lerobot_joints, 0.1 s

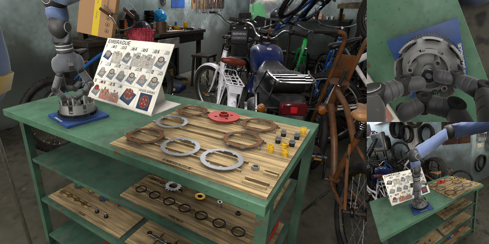R joints 89 3 -110 86 -70 -5 44, 751 160 79, 10 -2 -100, -63 77 -7, 0, tips 0 -15 159, 15 17 159, -15 -25 119. Torso joints 782. Base. Camera -171 -511 403, 90 24 -37, 25 -97 0
{"j1.pos": 89.3, "j2.pos": 2.7, "j3.pos": -110.5, "j4.pos": 85.7, "j5.pos": -69.8, "j6.pos": -5.1, "j7.pos": 44.1, "grip.pos": 0, "thumb_x.pos": 0.0, "thumb_y.pos": -14.7, "thumb_z.pos": 159.2, "index_x.pos": 15.2, "index_y.pos": 17.3, "index_z.pos": 159.0, "middle_x.pos": -15.2, "middle_y.pos": -24.8, "middle_z.pos": 119.1, "t1.pos": 782.2, "forward.pos": 0.0, "left.pos": 0.0, "turn_left.pos": 0.0}

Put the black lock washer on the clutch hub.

{"j1.pos": 89.1, "j2.pos": 2.6, "j3.pos": -110.6, "j4.pos": 85.4, "j5.pos": -69.6, "j6.pos": -5.2, "j7.pos": 43.9, "grip.pos": 0, "thumb_x.pos": 0.0, "thumb_y.pos": -12.4, "thumb_z.pos": 157.7, "index_x.pos": 15.2, "index_y.pos": 14.2, "index_z.pos": 157.7, "middle_x.pos": -15.2, "middle_y.pos": -24.9, "middle_z.pos": 119.1, "t1.pos": 782.1, "forward.pos": 0.0, "left.pos": 0.0, "turn_left.pos": 0.0}
